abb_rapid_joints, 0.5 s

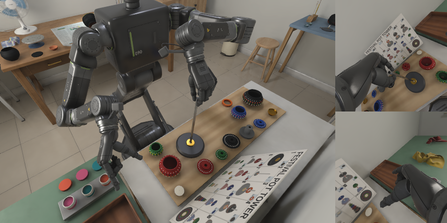R joints 9 36 -3 130 4 -85 102, 477 -339 993, 69 28 -67, 38 -93 0, 68, tips 15 -9 124, 15 103 125, 6 44 74, -10 40 66, -21 39 59. L joints 93 18 -77 110 59 -95 77, 439 -25 1086, 0 0 -100, -98 18 0, 3, tips 14 -34 124, 18 -61 125, 7 -44 71, -9 -41 63, -22 -40 57. Torso joints 324. Base. Camera 741 -383 1515, -55 41 -73, 61 79 -1
T_ROB_R: MoveAbsJ [8.6,35.9,-2.6,130.3,3.8,-85.3,102.1], vmax, fine, tool0;
T_ROB_R: g_MoveTo 67.8;
T_ROB_R: Set_thumb [15.3,-9.4,123.9];
T_ROB_R: Set_index [15.2,103.0,124.6];
T_ROB_R: Set_middle [6.0,44.0,74.4];
T_ROB_R: Set_ring [-9.7,40.1,66.5];
T_ROB_R: Set_little [-21.2,38.9,59.4];
T_ROB_L: MoveAbsJ [92.8,18.2,-77.5,110.3,59.2,-94.7,77.3], vmax, fine, tool0;
T_ROB_L: g_MoveTo 3.4;
T_ROB_L: Set_thumb [14.2,-34.2,123.8];
T_ROB_L: Set_index [17.9,-61.4,125.0];
T_ROB_L: Set_middle [6.6,-43.9,71.2];
T_ROB_L: Set_ring [-9.5,-40.6,63.3];
T_ROB_L: Set_little [-21.6,-40.0,56.9];
Set_torso [323.6];
Set_base [0.0,0.0,0.0];

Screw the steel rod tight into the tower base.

T_ROB_R: MoveAbsJ [8.6,35.9,-2.7,130.4,3.7,-85.4,102.1], vmax, fine, tool0;
T_ROB_R: g_MoveTo 67.6;
T_ROB_R: Set_thumb [15.1,-9.3,124.0];
T_ROB_R: Set_index [15.1,102.4,124.7];
T_ROB_R: Set_middle [6.0,44.0,74.3];
T_ROB_R: Set_ring [-9.6,40.3,66.5];
T_ROB_R: Set_little [-21.6,38.6,59.3];
T_ROB_L: MoveAbsJ [92.8,18.3,-77.4,110.4,59.2,-94.7,77.3], vmax, fine, tool0;
T_ROB_L: g_MoveTo 0.0;
T_ROB_L: Set_thumb [14.1,-51.9,119.3];
T_ROB_L: Set_index [18.7,-42.9,119.8];
T_ROB_L: Set_middle [6.6,-43.9,70.8];
T_ROB_L: Set_ring [-9.5,-40.6,63.4];
T_ROB_L: Set_little [-21.5,-40.0,56.9];
Set_base [-0.2,0.1,0.0];
